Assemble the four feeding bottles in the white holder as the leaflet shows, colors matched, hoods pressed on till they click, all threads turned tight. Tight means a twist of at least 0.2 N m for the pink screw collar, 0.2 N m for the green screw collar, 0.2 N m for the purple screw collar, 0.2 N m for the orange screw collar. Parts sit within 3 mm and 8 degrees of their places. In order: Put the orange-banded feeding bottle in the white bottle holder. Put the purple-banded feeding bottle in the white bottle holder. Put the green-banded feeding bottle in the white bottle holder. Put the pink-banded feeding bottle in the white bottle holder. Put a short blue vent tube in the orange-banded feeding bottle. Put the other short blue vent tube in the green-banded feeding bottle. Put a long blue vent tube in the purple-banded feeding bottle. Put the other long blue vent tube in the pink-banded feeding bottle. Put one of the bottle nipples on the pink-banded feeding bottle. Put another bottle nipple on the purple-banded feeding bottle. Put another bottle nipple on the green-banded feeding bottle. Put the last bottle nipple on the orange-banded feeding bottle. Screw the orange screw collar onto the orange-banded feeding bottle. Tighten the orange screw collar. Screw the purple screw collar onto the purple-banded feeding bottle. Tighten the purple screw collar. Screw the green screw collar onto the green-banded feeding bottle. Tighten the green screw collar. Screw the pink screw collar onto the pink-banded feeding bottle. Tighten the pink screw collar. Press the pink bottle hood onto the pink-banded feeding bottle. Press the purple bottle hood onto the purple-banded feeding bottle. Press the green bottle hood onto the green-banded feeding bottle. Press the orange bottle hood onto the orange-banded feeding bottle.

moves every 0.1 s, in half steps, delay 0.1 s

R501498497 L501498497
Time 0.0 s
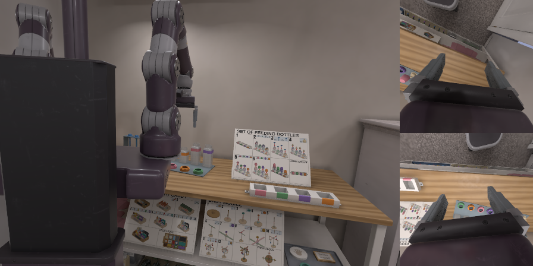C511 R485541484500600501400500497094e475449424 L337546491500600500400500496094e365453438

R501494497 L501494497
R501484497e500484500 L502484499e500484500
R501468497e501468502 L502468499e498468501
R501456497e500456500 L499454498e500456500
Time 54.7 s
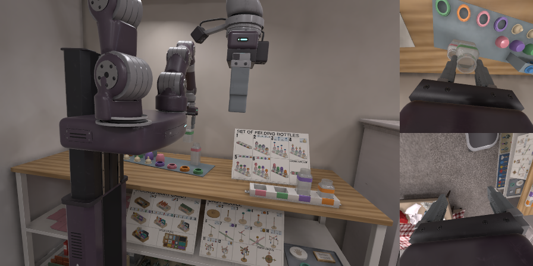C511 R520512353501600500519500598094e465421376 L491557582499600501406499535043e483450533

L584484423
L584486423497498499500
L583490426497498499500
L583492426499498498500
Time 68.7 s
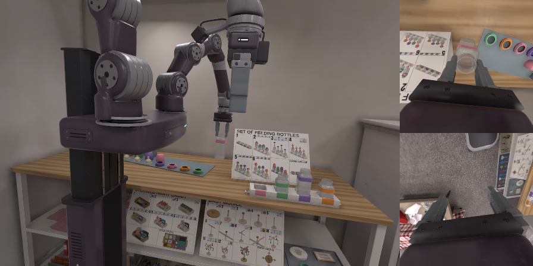C511 R520512353501600500519500598094e465421376 L539561543499600501405499531043e513446514

L568492406499496498500
L568496406497496499500
L568500406497496499500
L568506406499496498500
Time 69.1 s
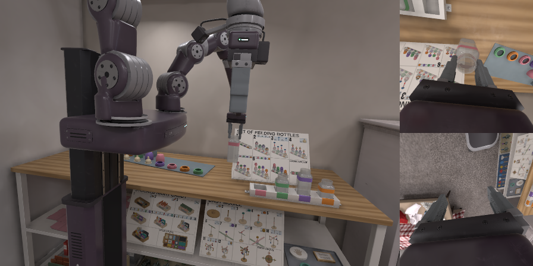C511 R520512353501600500519500598094e465421376 L552560526500600501404499529043e521445503

L569510408499494498500
L569516408499494498500
L568522409499494498500
L562536418
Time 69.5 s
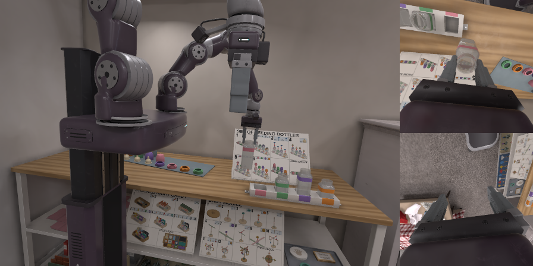C511 R521512353501600500519500598094e465421376 L567562508499600501403499525043e530448492

L550548430498496497500
L534554450
L517550475
L506536491
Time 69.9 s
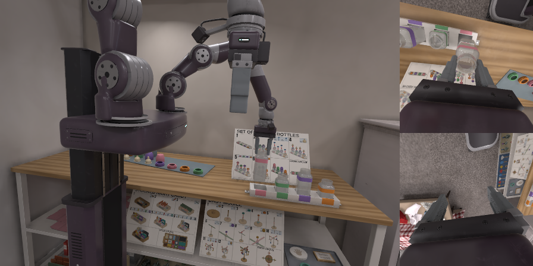C511 R521512353501600500519500598094e465421376 L580572491499600501402499522043e539458484

hold
hold
L497498499
hold
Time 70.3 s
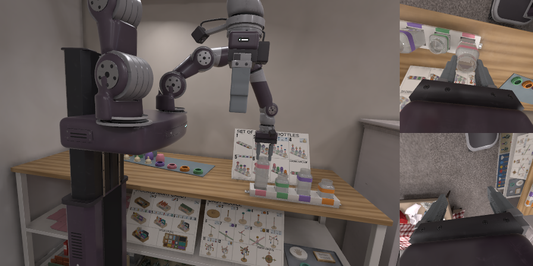C511 R520512353501600500519500598094e465421376 L581576490500600500402500522043e541462484

hold
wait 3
L496498500
hold
hold
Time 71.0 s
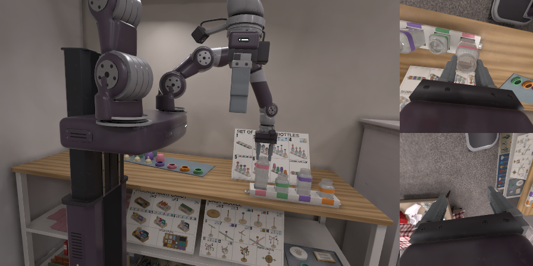C511 R520512353501600500519500598094e465421376 L581577490500600500402500522043e541462484

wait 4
L498502501500498500500
L501508502
L500512500
L498512501
